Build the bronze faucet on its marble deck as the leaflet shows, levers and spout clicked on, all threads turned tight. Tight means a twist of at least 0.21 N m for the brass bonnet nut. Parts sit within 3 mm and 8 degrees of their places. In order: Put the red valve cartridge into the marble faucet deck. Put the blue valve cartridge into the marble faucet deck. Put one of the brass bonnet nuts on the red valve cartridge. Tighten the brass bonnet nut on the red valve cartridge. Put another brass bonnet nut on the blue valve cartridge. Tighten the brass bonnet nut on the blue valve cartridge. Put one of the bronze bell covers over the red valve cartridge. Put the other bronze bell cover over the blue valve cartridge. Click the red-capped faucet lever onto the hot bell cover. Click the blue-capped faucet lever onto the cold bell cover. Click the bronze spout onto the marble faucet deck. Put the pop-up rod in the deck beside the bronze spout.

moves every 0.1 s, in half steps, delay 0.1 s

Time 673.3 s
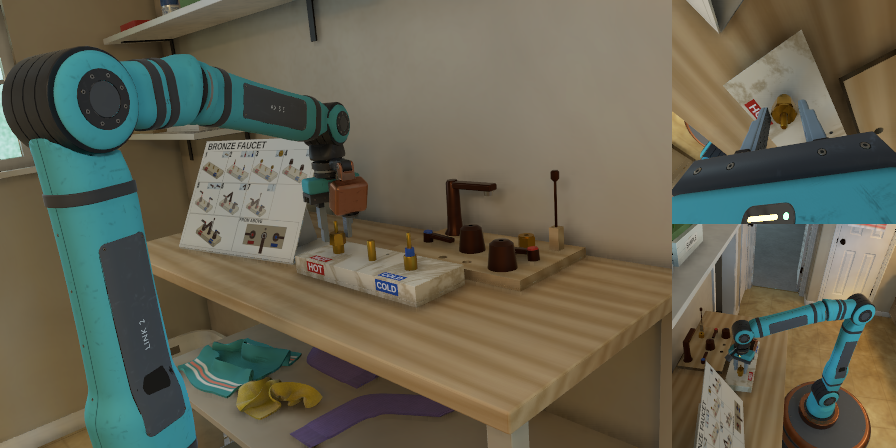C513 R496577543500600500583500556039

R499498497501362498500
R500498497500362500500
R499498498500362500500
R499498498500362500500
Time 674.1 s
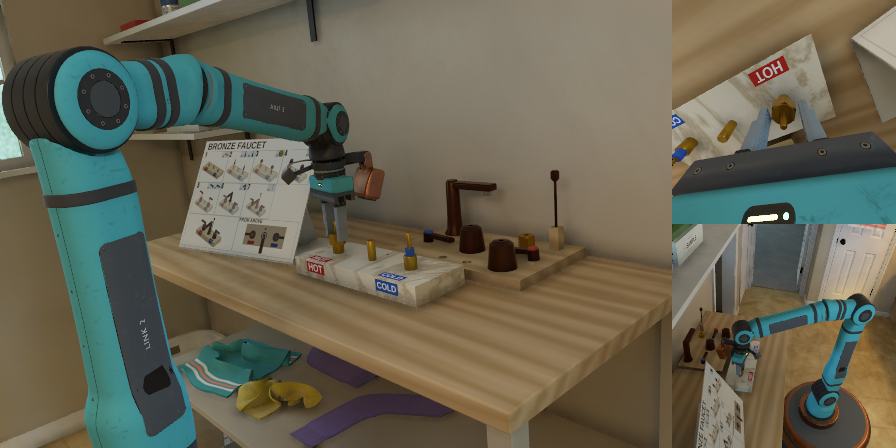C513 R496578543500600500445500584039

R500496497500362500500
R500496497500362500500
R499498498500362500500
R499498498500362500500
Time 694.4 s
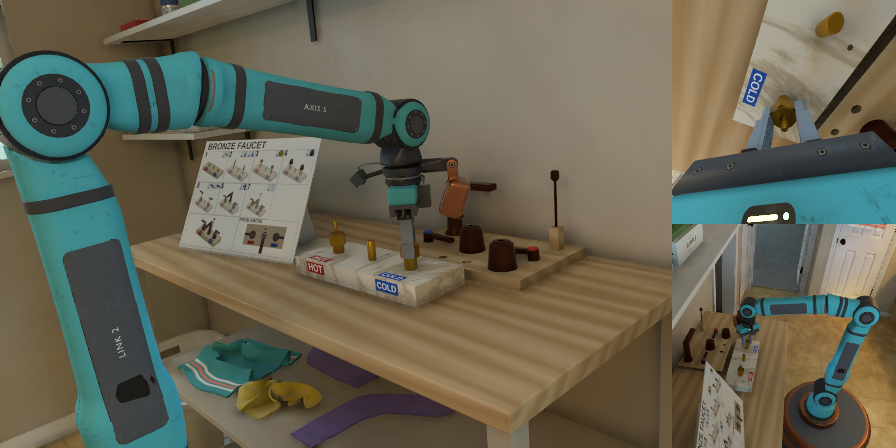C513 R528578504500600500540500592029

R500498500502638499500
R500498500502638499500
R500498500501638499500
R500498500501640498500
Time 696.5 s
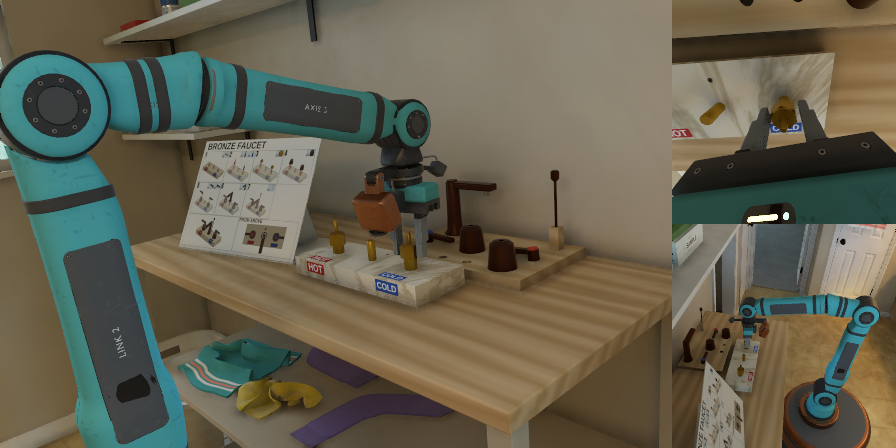C513 R529579504500600500578500437039

R497498499502380499500
R497498499500366500500
R500498498500362500500
R498498498500362498500
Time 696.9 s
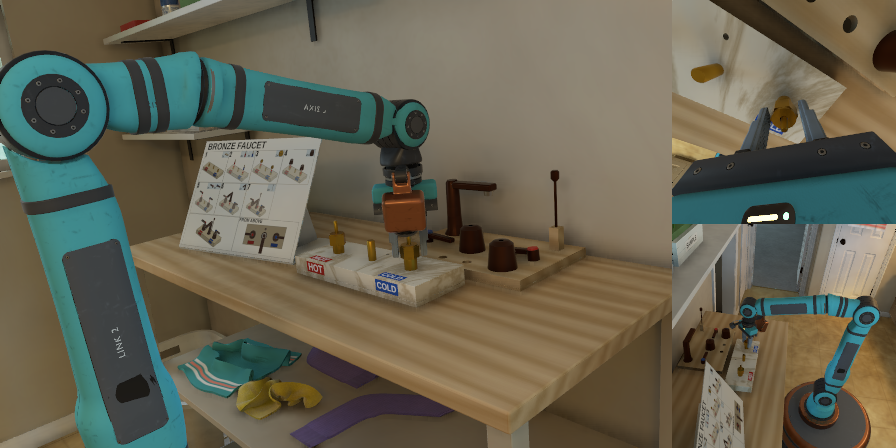C513 R529579504500600500600500507039

R498498500500362498500
R498498499501362498500
R498498499498362499500
R499498499500362500500
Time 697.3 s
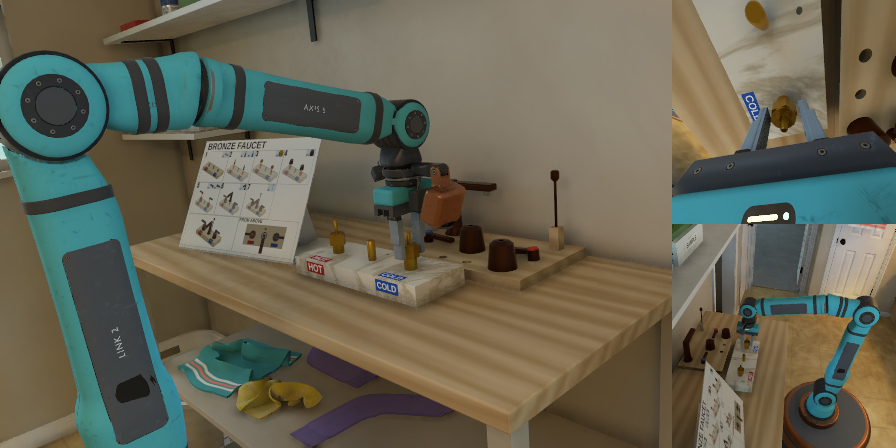C513 R529579505500600500570500572039

R499496498500362500500
R499498498500362500500
R498498498500362498500
R498498500500362498500
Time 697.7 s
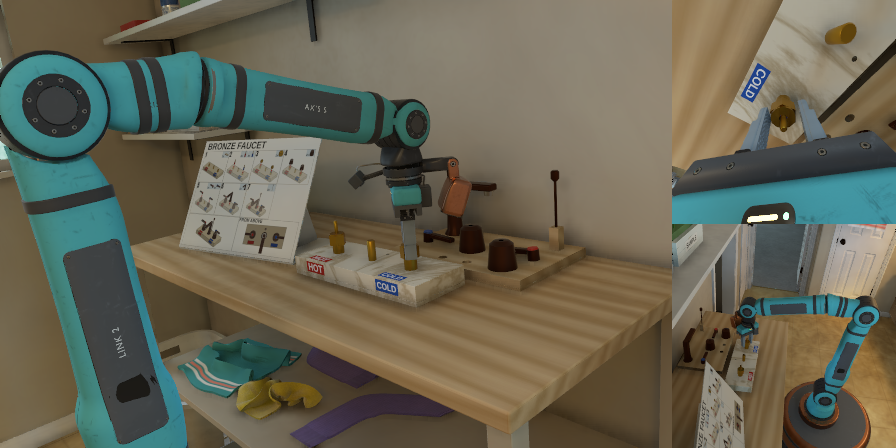C513 R529579504500600500484500599039

R498496499500362500500
R498498499500362500500
R498498499500362500500
R499498498500362500500
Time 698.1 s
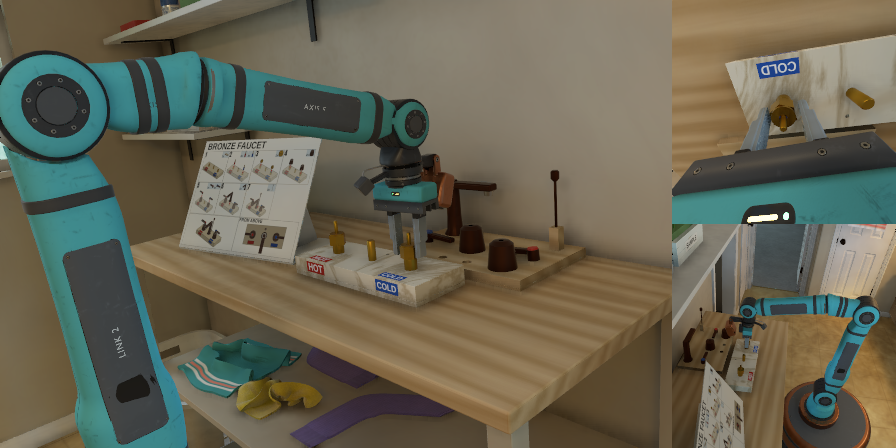C513 R529579505500600500416500555039

R499498498500362500500
R499498498500362500500
R498498498500362500500
R498498500500362500500
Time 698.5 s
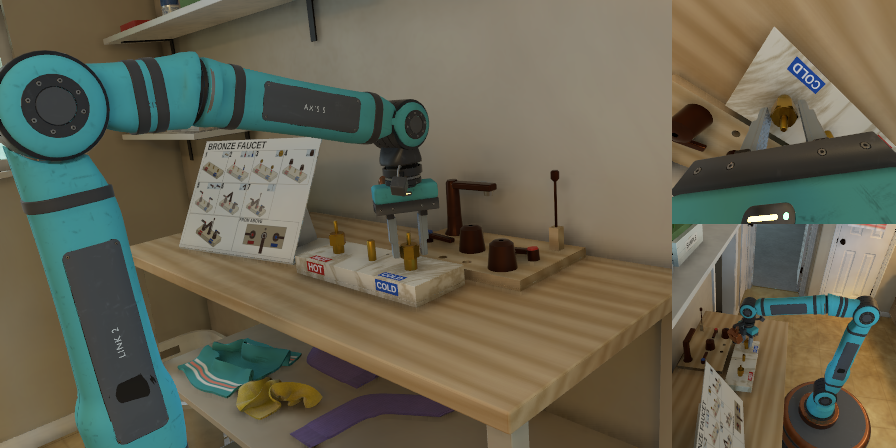C513 R529579505501600500401501485039

R498498499500362500500
R500498500500368500500
R499498499500388500500
R499498498500416500479
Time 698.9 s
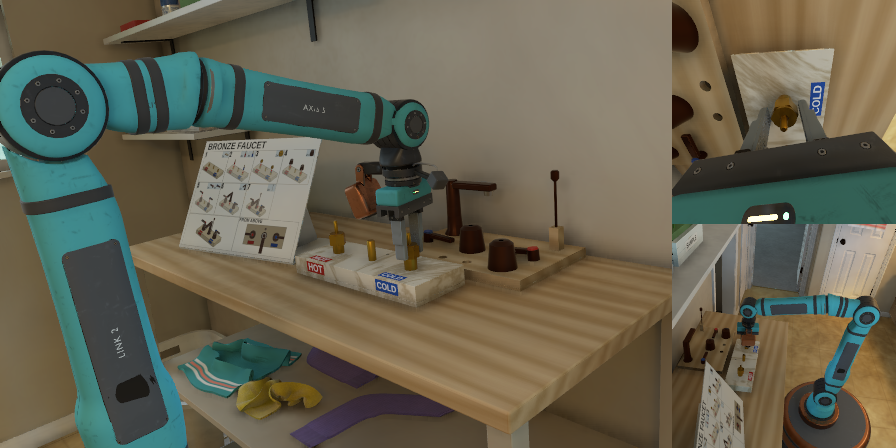C513 R529579505500600501452501412039

R499498498498452501500
hold
hold
hold
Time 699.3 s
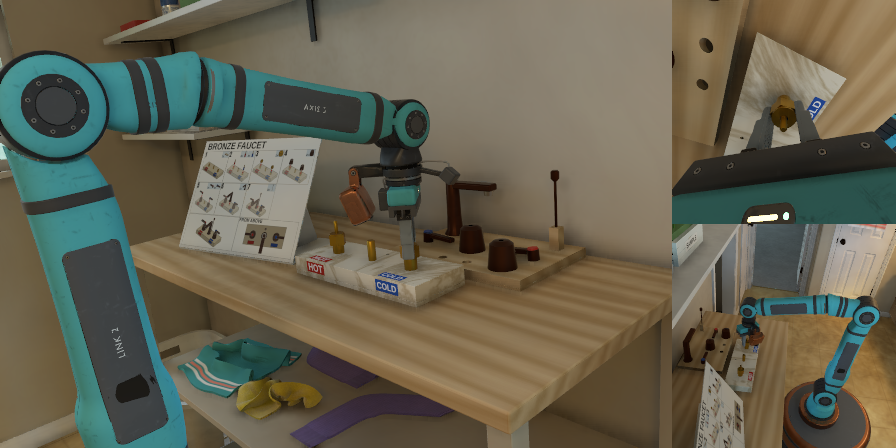C513 R528579504500600500479500402029

hold
R500498500500524500500
R500498500500552500500
R500498500500590500500
R500498500500618500500
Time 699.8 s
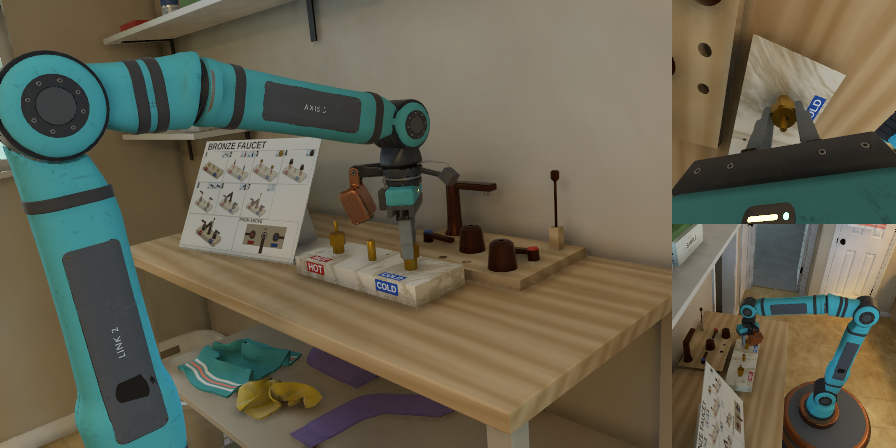C513 R528579504500600500463500407029

R500498500500634500500
R500498500500640500500
R500498500500640500500
R500498500500642500500
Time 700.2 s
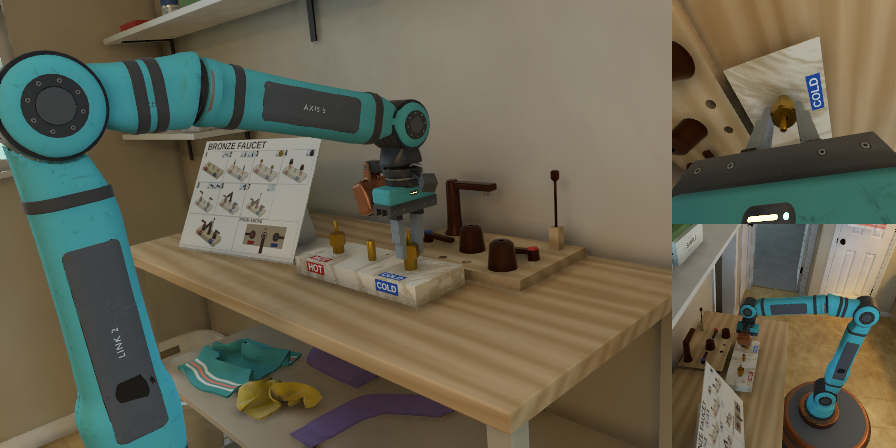C513 R528579504500600500413500450029

R500498500500642500500
R500498500500640500500
R500498500500640500500
R500498500500640500500
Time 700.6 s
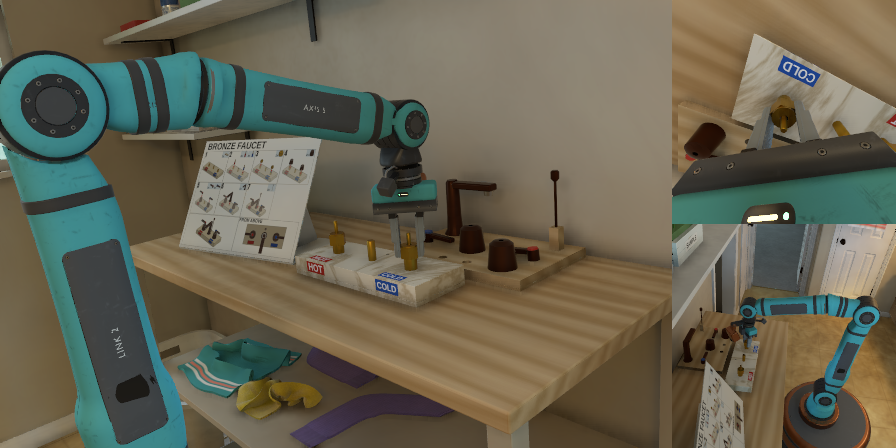C513 R529579504500600500408500540029

R500498500500642500500
R500498500500642500500
R500498500500642500500
R500498500502640501500
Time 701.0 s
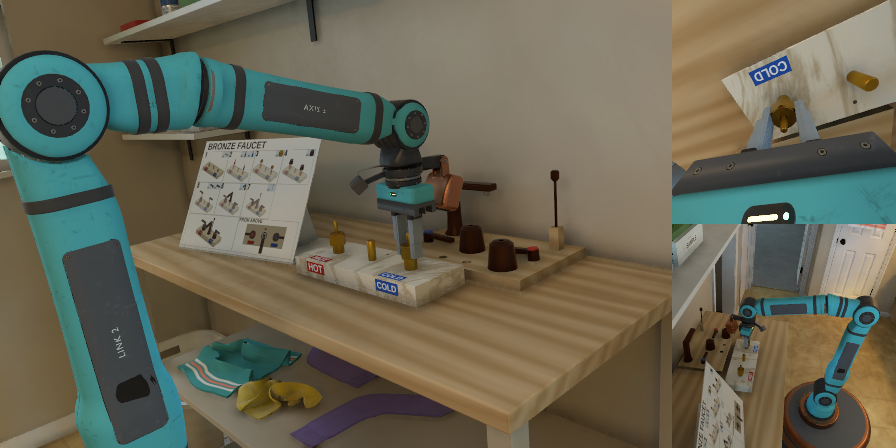C513 R529579504500600500458500591029

R500498500502640500500
R500498500502640500500
R500498500502642500500
R500498500502642499500
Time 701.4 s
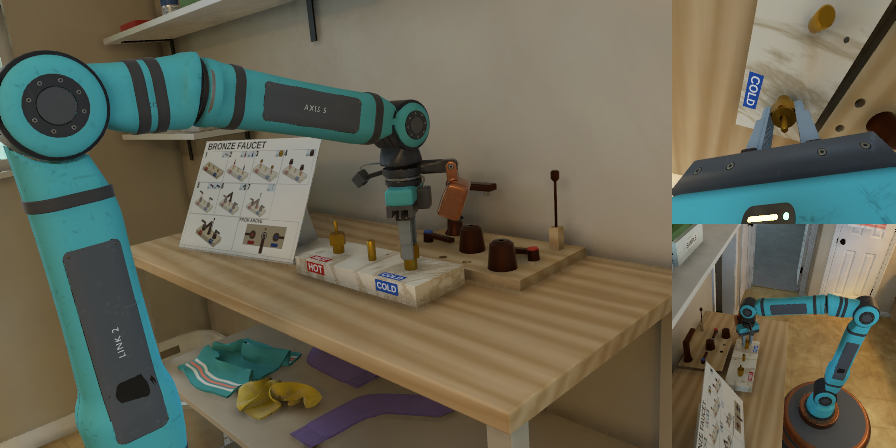C513 R529579504500600500539500592029

R500498500502642499500
R500498500501640499500
R500498500501640498500
R500498500501640498500
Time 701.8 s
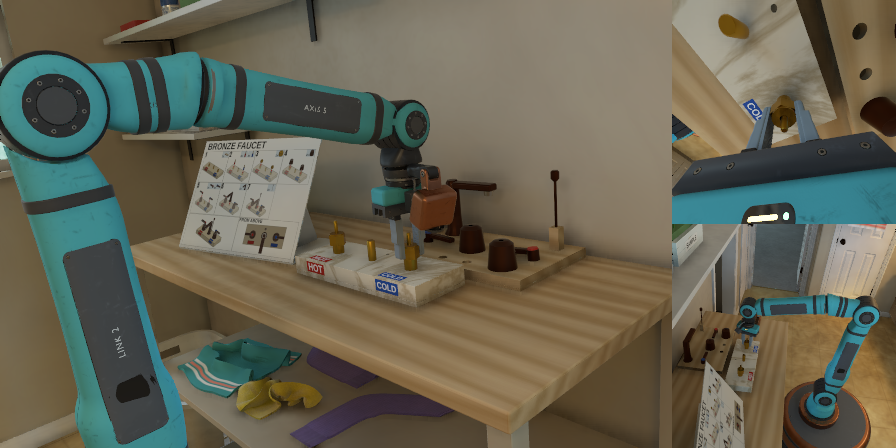C513 R528579504500600500594500533029

R500498500500638498500
R500498500502622500500
R500498500502598499500
R500498500502562499500
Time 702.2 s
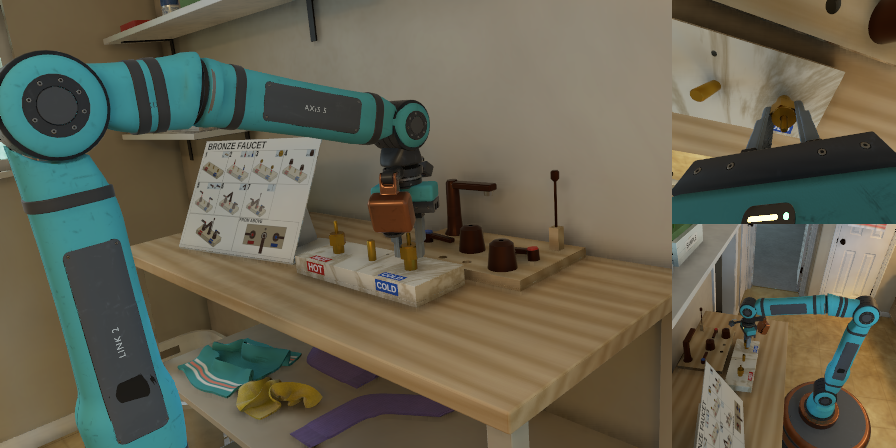C513 R528579504500600500589500455029

hold
hold
hold
R500498500501502499510
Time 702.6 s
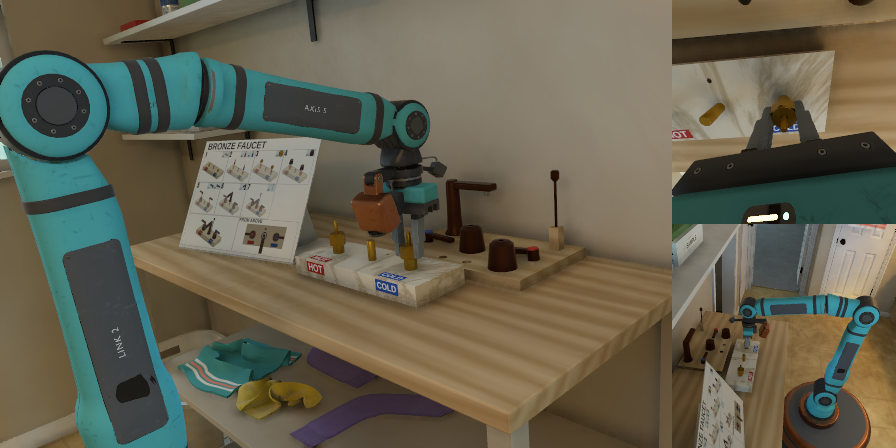C513 R528579504500600500575500434029

hold
hold
hold
R499496499500498500500
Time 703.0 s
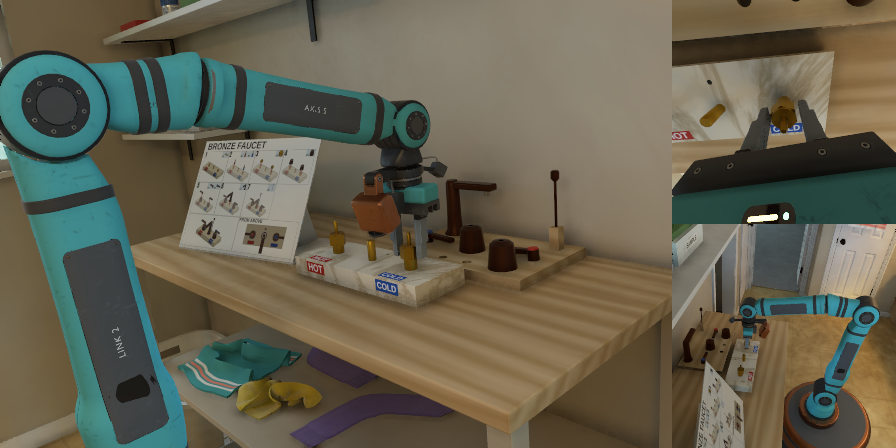C513 R529579504500600501574500433039

R499498499499478499500
R499498499499452499500
R497498500500416500500
R497498500500388500500
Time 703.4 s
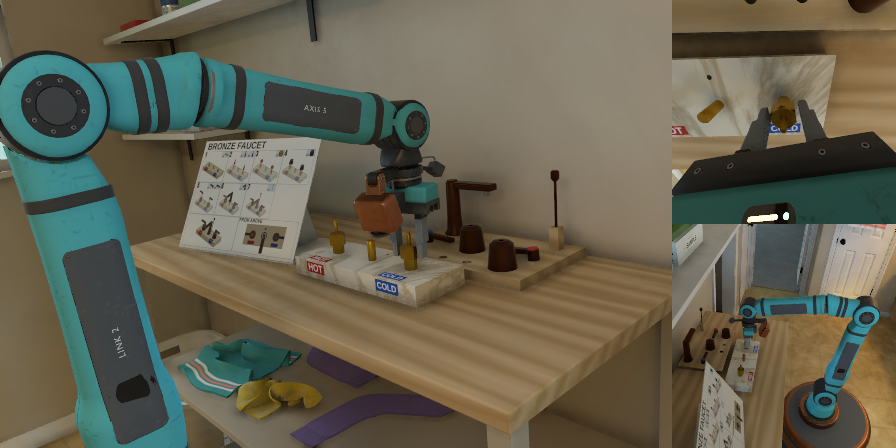C513 R529579504501600500584500446039

R498498501500370500500
R499498498499364498500
R500498498500362500500
R498498498500362500500
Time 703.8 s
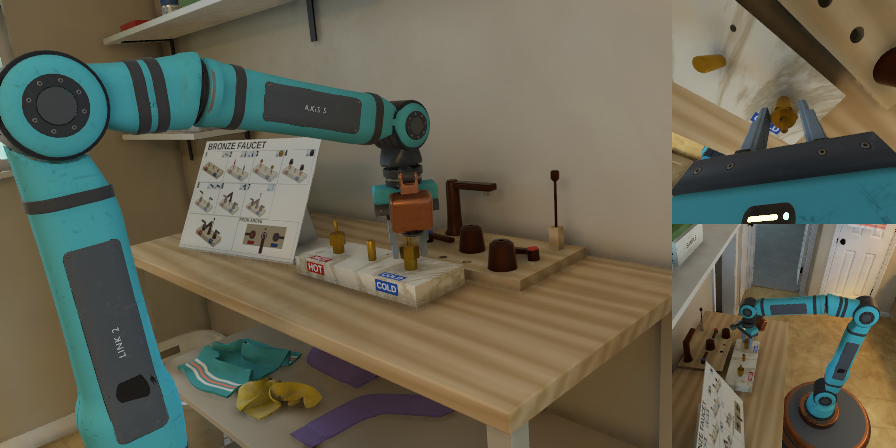C513 R529579505500600500600500509039

R498498499500362500500
R498498499501362498500
R498496499501362498500
R499498498500362497500
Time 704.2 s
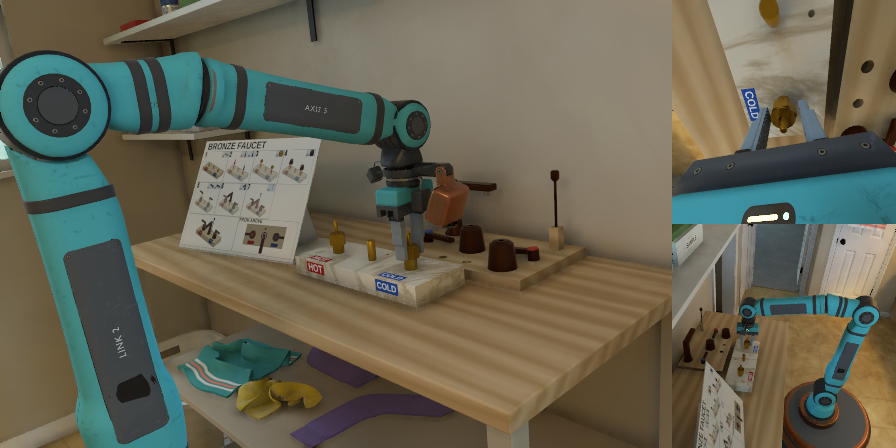C513 R529579505500600500560500580039

R497498499499362498500
R498498499500362498500
R498498500500362500500
R500498500500362500500
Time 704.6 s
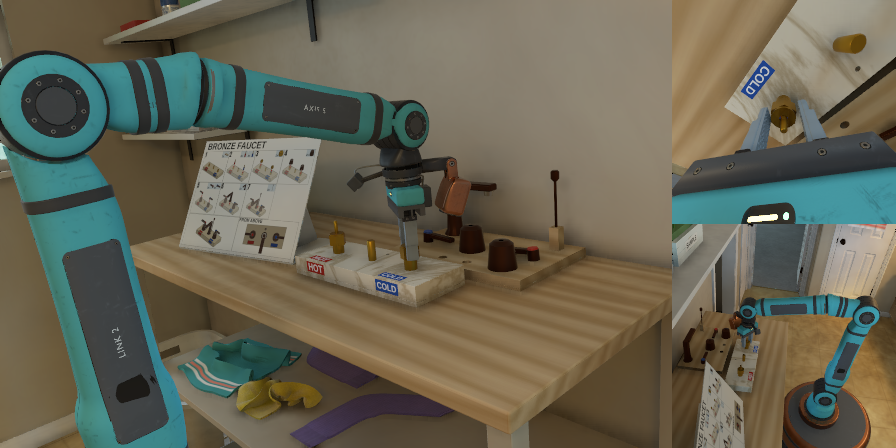C513 R529579504500600500482500598039

R498498499500362500500
R498498499500362500500
R499498499500362500500
R499498498500362500500
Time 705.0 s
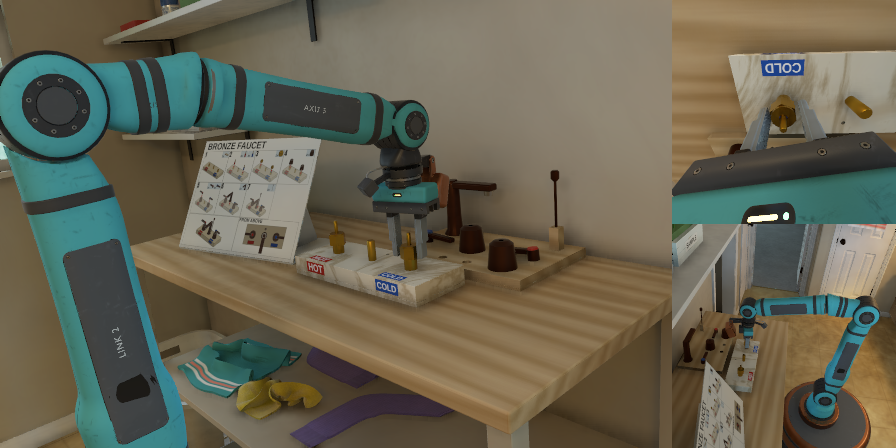C513 R529579505500600500410500544039

R499498498500362500500
R498496498500362500500
R498498498500362500500
R498498499500362500500
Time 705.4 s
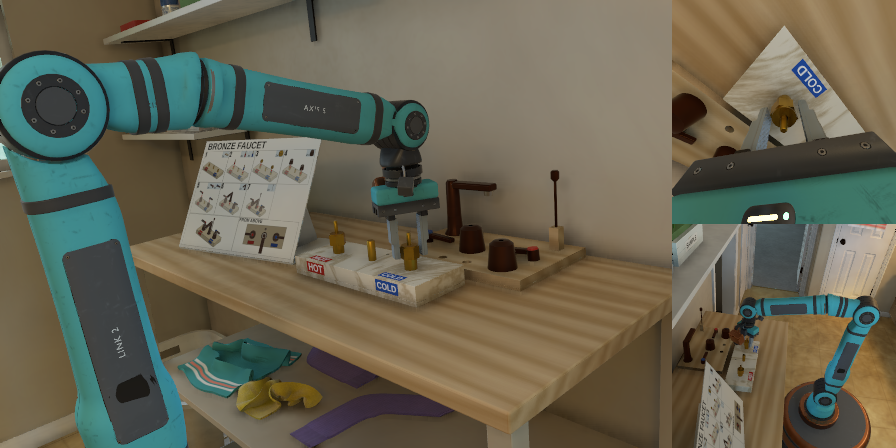C513 R529579504500600500407501463039

R498498499500362500500
R500498500500380500500
R499498498500402500479
R499498498500438500500
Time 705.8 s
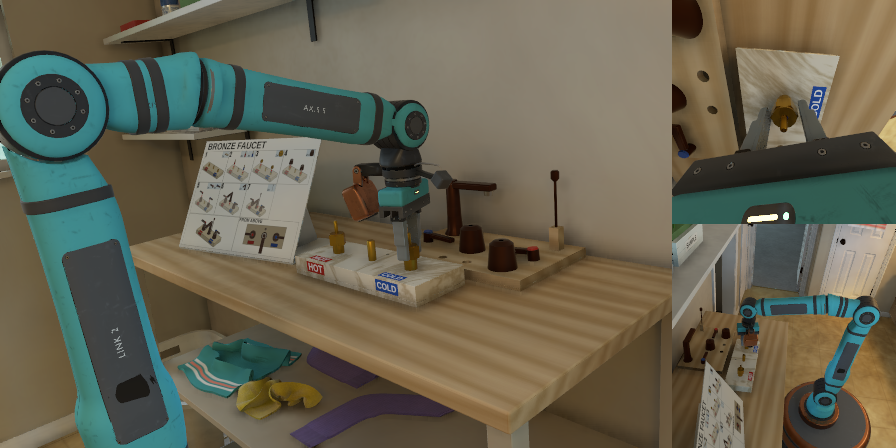C513 R529579505500600501460501408039

hold
hold
hold
hold
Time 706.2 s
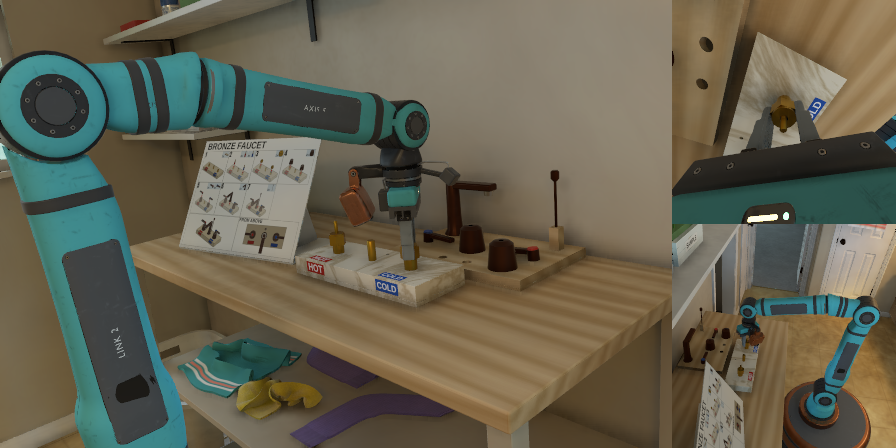C513 R528579504500600501479501402029

R500498500500526500500
R500498500500552500500
R500498500500590500500
R500498500500616500500
R500498500500634500500
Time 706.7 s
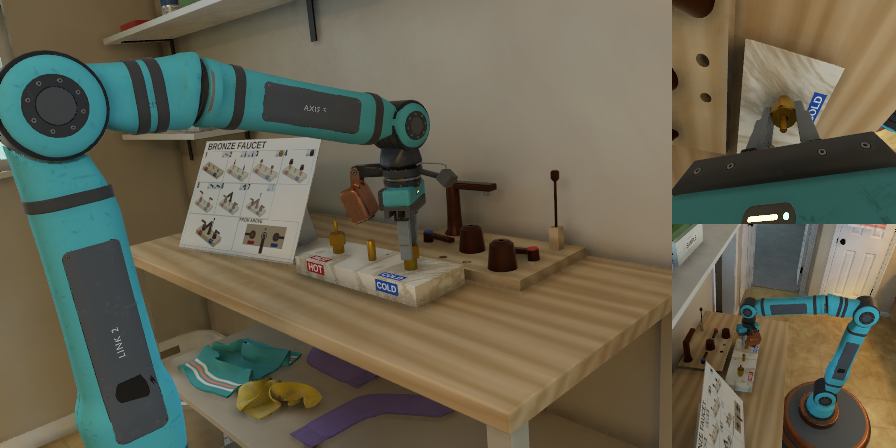C513 R528579504500600500448500414029

R500498500500640500500
R500498500500640500500
R500498500500640500500
R500498500500640500500
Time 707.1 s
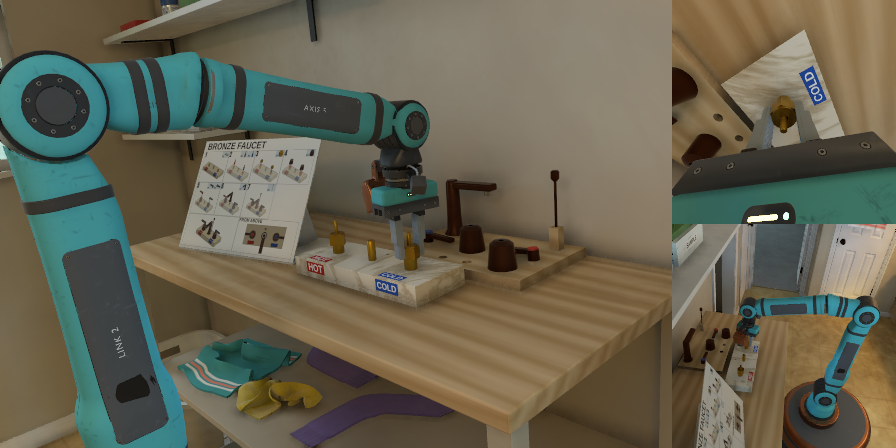C513 R529579504500600500405500469029

R500498500500640500500
R500498500500642500500
R500498500500642500500
R500498500500642500500
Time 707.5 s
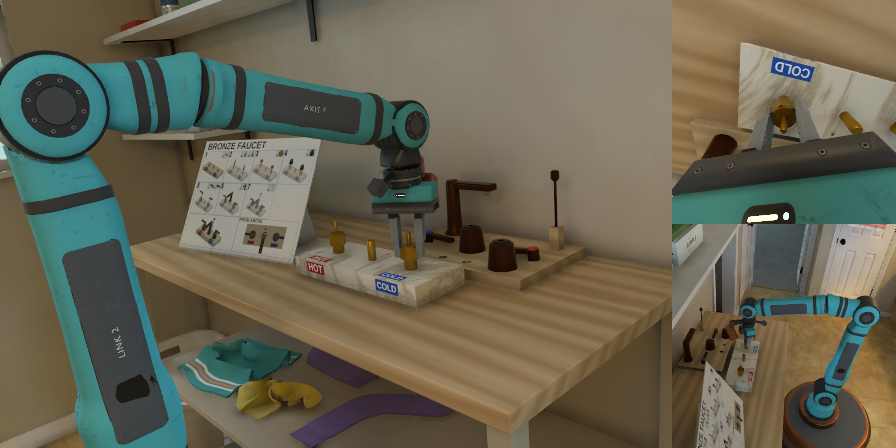C513 R529579504500600500413500549029

R500498500500640500500
R500498500500640500500
R500498500500640500500
R500498500502640500500
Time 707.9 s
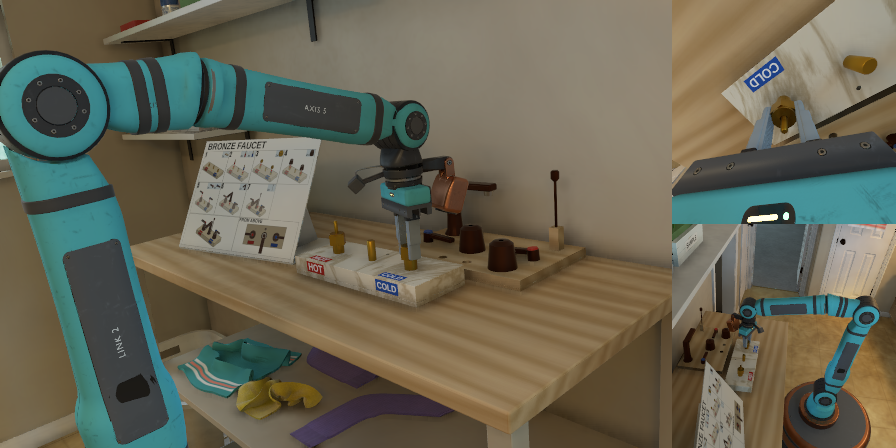C513 R529579504500600500488500599029

R500498500502640500500
R500498500502640500500
R500498500502642499500
R500498500502642499500
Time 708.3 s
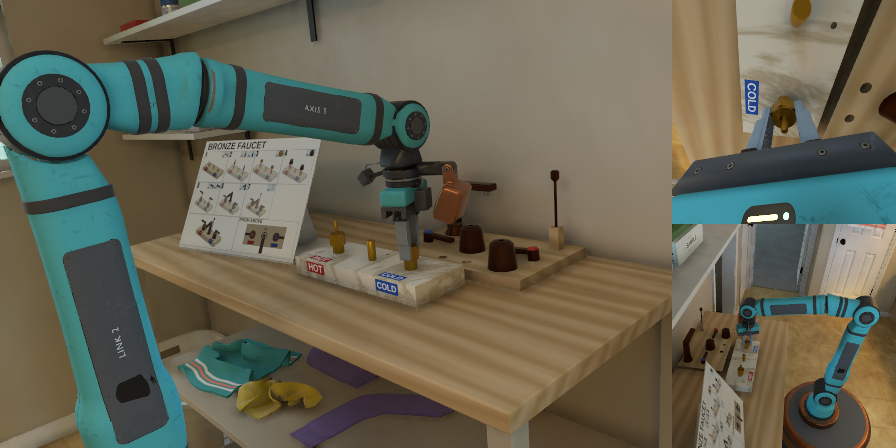C513 R529579504500600500557500582029

R500498500501642499500
R500498500500640500500
R500498500500640500500
R500498500500638500500
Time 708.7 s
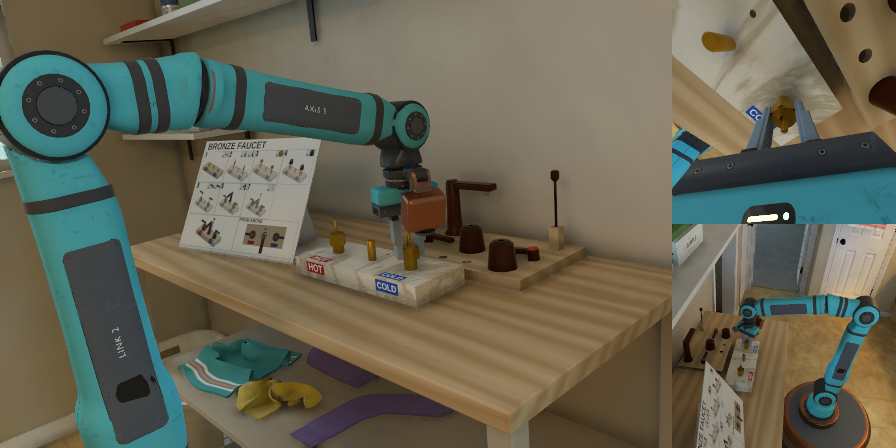C513 R528579504500600500600500503029

R500498500502620500500
R500498500502596499500
R500498500502560499500
hold
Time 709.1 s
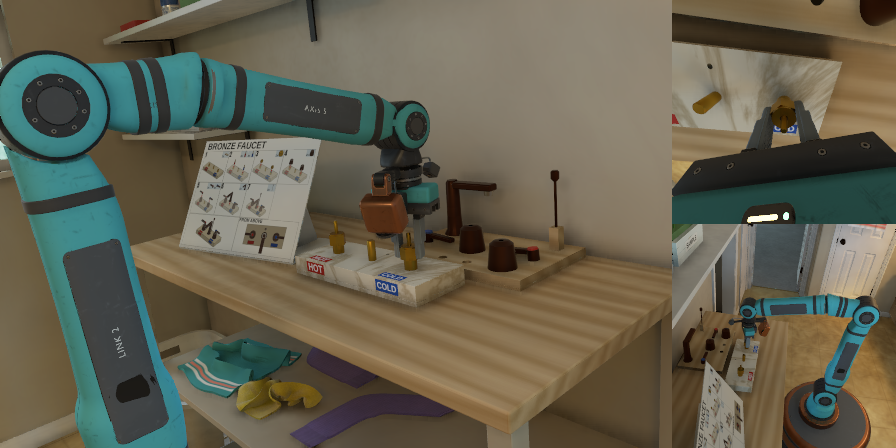C513 R528579504500600500583500444029

hold
R500498500502504499500
hold
hold
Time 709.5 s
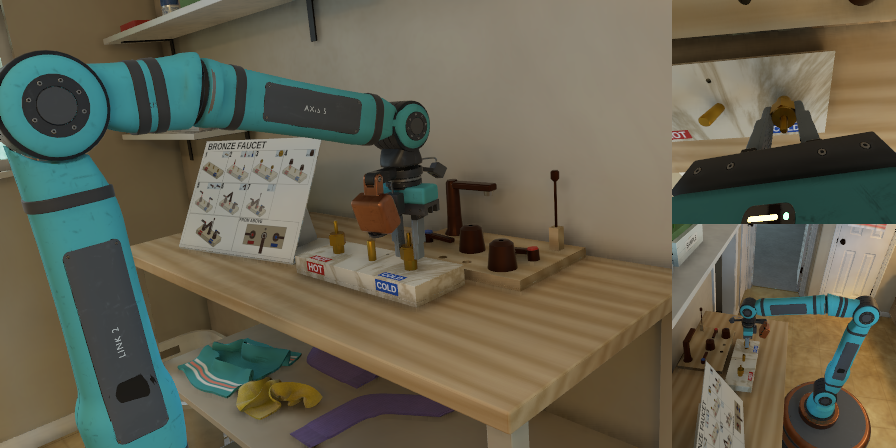C513 R528579504500600500575500434029

R500498500500502500510
hold
hold
R499498499501500499500
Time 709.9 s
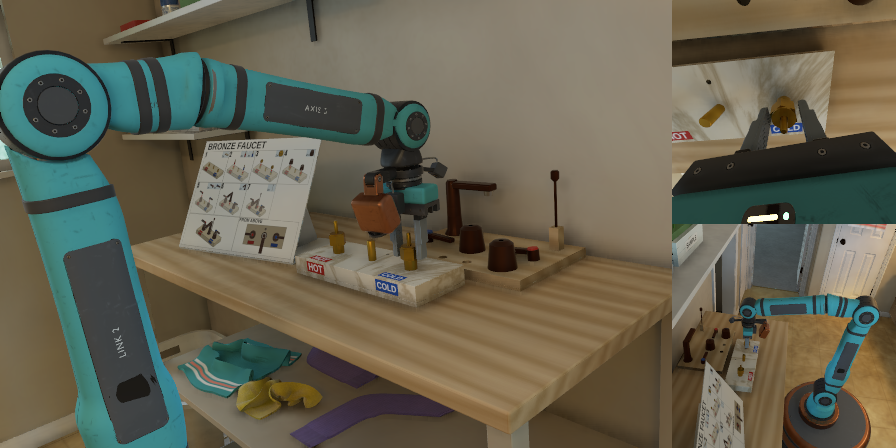C513 R529579504500600500574500433039

R497496500501498499500
R499498499501478499500
R499498499500452500500
R499498498500416500500
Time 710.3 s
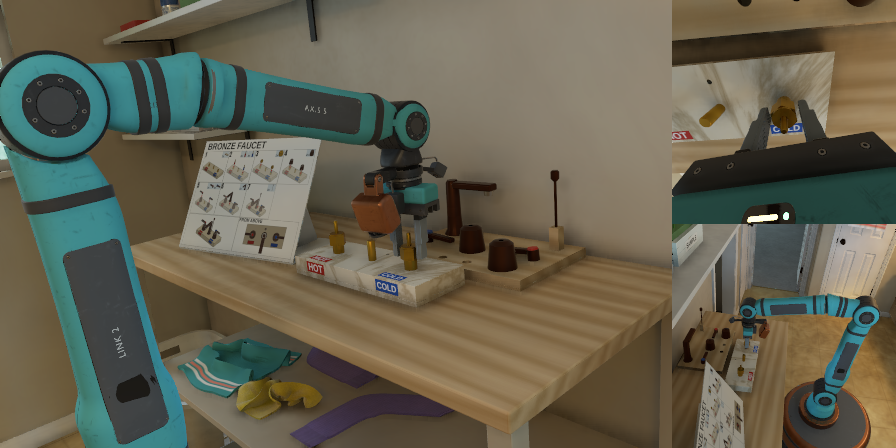C513 R529579505500600500576500435039

R497498500499388498500
R497498499499370498500
R497498499499364498500
R500498498500362500500
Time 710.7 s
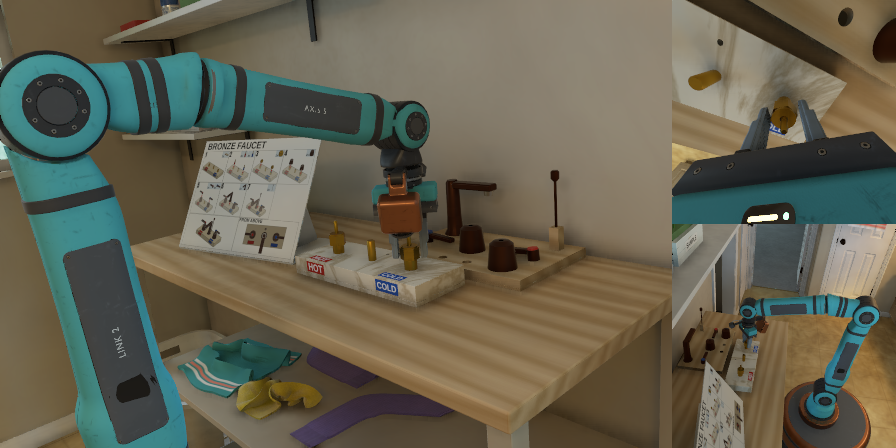C513 R529579505500600500599500488039

R500498500500362500500
R498498499500362500500
R498498499500362500500
R498496499500362500500
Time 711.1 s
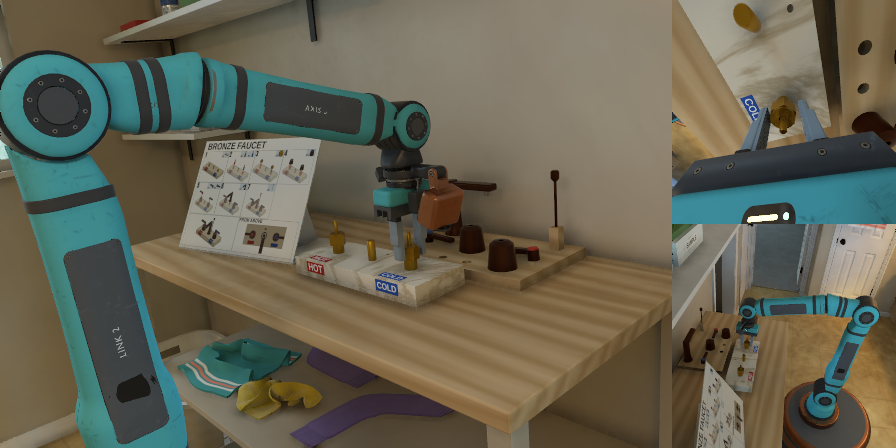C513 R529579505500600500576500565039

R499498498502362499500
R497498499502362499500
R498498499501362498500
R498496498500362498500
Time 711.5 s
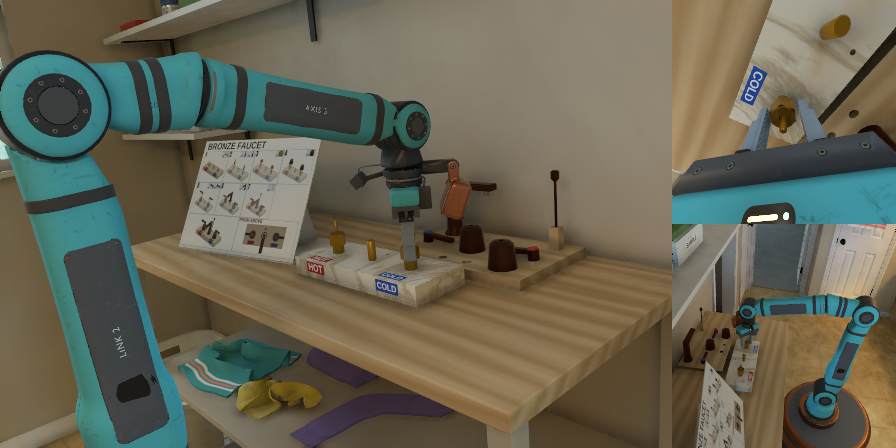C513 R529579505500600500503500600039

R498498498500362498500
R498498499500362500500
R498498499500362500500
R500498500500362500500
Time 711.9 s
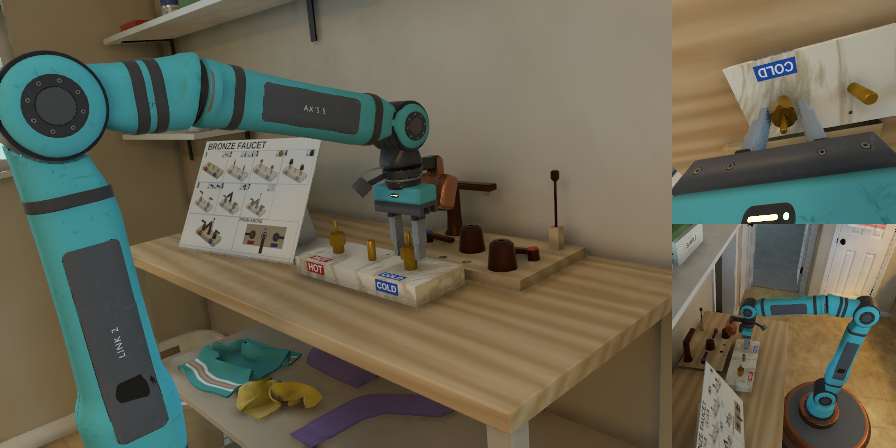C513 R529579504500600500428500569039

R499498498500362500500
R499498498500362500500
R498498498500362500500
R498498500500362500500
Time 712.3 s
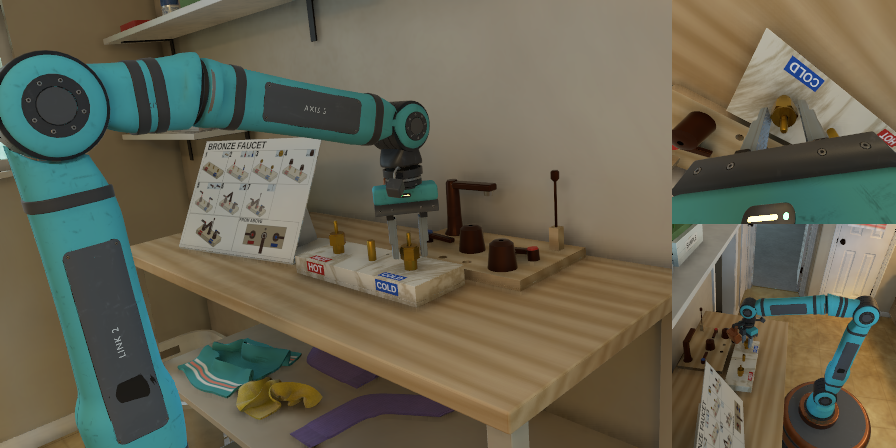C513 R529579504500600500400500494039

R498498499500362500500
R500498500500362500500
R498498499500378500500
R499498498500402500479
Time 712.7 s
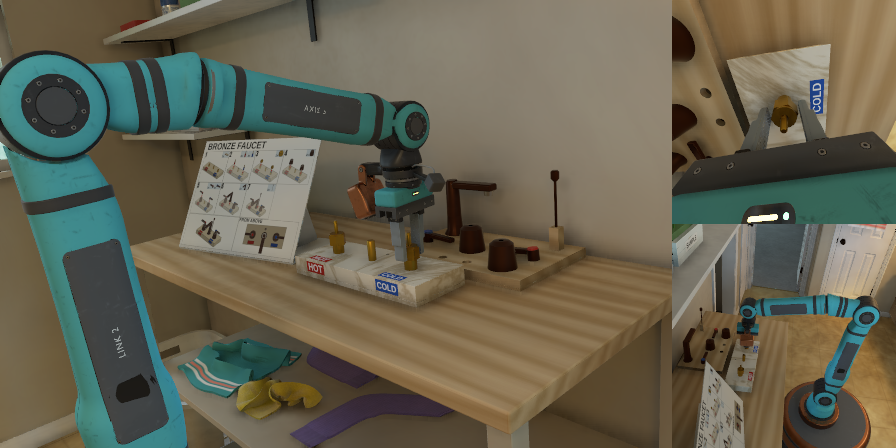C513 R529579505500600500437500422039

R499498498499438498500
hold
hold
hold
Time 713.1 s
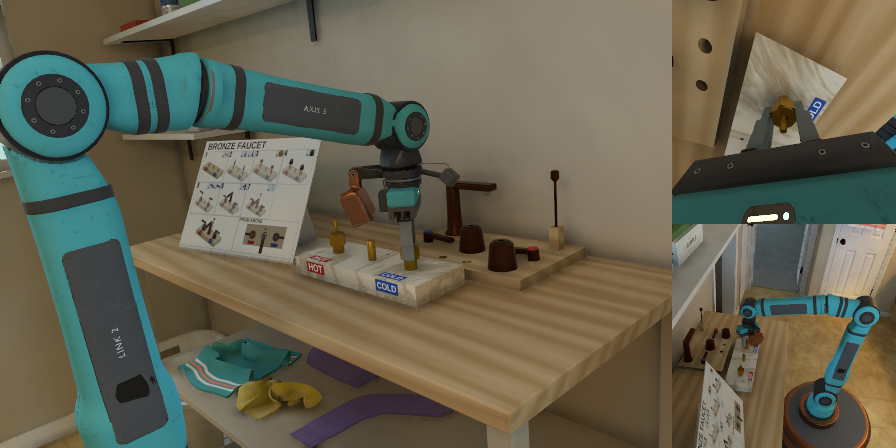C513 R528579504500600500479500402029

hold
R500498500500526500500
R500498500500554500500
R500498500500590500500
R500498500500616500500
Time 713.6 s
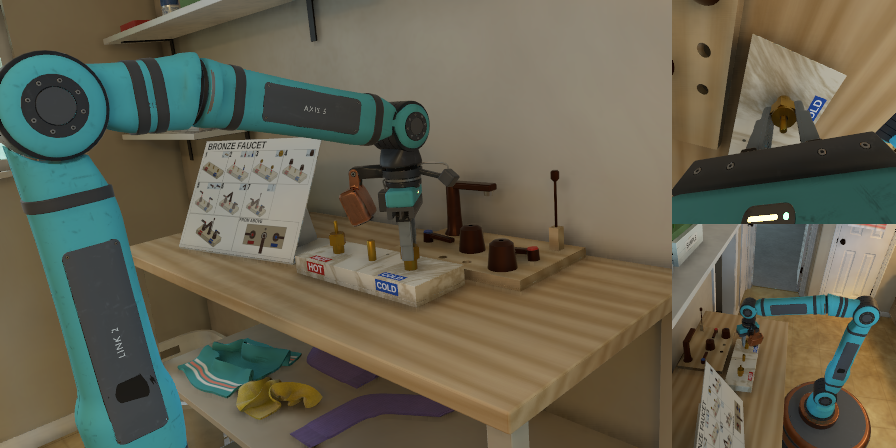C513 R528579504500600500462500407029

R500498500500634500500
R500498500500640500500
R500498500500640500500
R500498500500640500500
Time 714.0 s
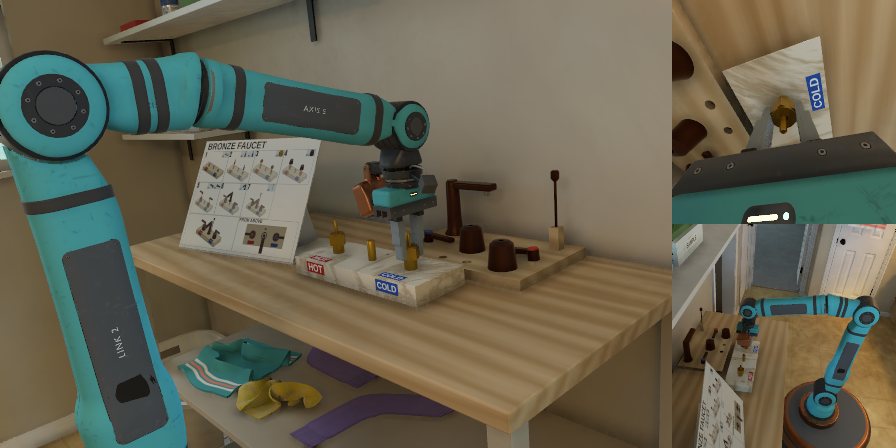C513 R528579504500600500413500450029

R500498500500640500500
R500498500500642500500
R500498500500642500500
R500498500500642500500
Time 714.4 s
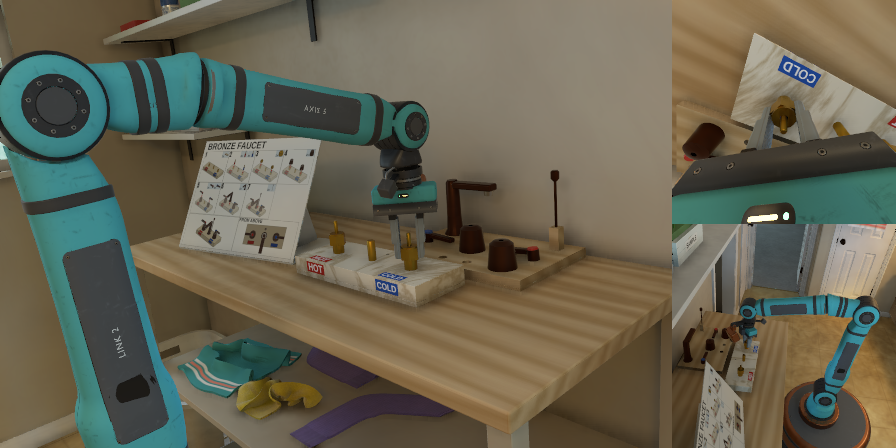C513 R529579504500600500405500530029

R500498500500640500500
R500498500500640500500
R500498500502640501500
R500498500502642501500
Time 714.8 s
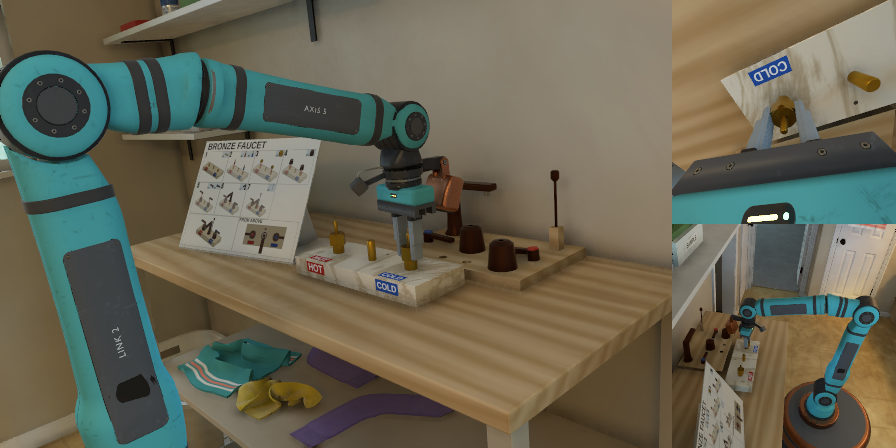C513 R529579504500600500458500591029

R498498500502642500500
R498498500502642500500
R498498500502640500500
R498498501502640499500
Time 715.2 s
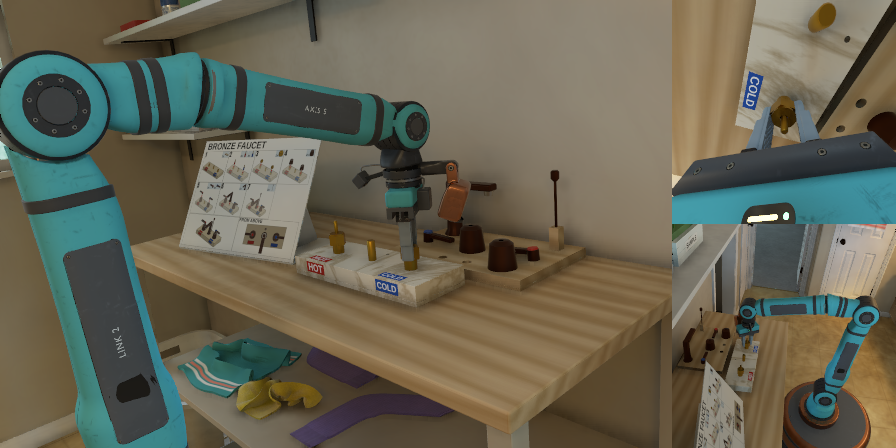C513 R529579504500600500549500587029

R498498501502638499500
R499498501501640499500
R500498500501640498500
R500498500501640498500
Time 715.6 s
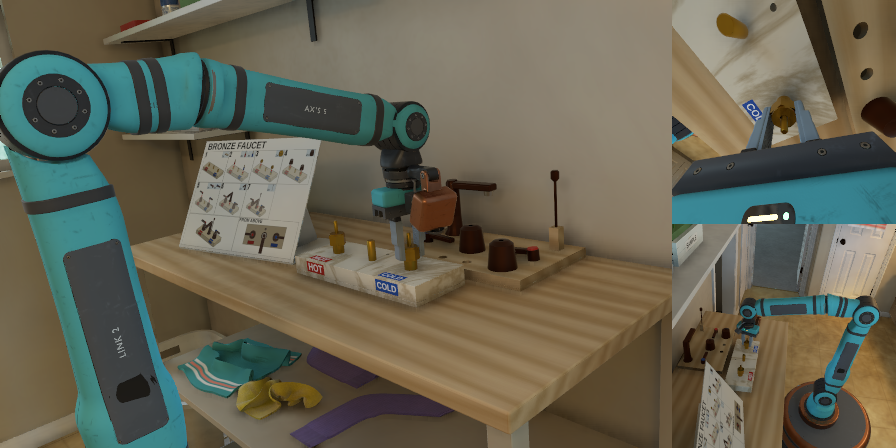C513 R529579504500600500594500533029

R500498500500636500500
R500498500500618500500
R500498500502596499500
R500498500502560499500
